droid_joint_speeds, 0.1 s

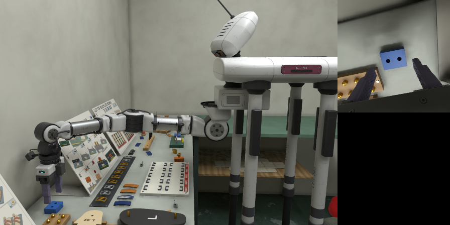R joints -2 95 -90 54 -86 93 -124, 829 323 61, 0 0 -100, -1 -100 0, 70. Torso joints 549. Base. Camera 365 1186 516, 7 -98 -18, -100 -7 -1

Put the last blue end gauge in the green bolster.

[-0.01, -0.07, -0.04, -0.02, -0.04, -0.07, 0.06, 0.36, 0.000, 0.000, 0.000, 0.00]
